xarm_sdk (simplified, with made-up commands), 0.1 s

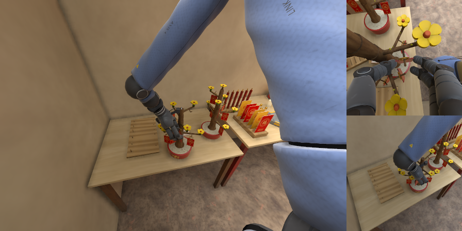R 595 -145 249, 0 -49 -87, -99 14 -9, 36, tips 0 -30 176, 15 31 178, -15 26 177. Base. Head -12 37. Camera 141 -21 726, 78 -17 -60, -21 -98 0
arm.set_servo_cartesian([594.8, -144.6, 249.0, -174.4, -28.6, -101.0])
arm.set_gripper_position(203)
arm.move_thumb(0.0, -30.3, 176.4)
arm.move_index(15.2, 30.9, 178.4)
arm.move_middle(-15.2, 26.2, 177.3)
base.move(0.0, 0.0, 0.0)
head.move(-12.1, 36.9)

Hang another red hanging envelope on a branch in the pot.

arm.set_servo_cartesian([594.8, -145.6, 249.6, -174.4, -28.5, -101.0])
arm.set_gripper_position(122)
arm.move_thumb(0.0, -27.2, 175.8)
arm.move_index(15.2, 25.4, 177.4)
arm.move_middle(-15.2, 26.7, 177.5)
head.move(-12.0, 37.0)
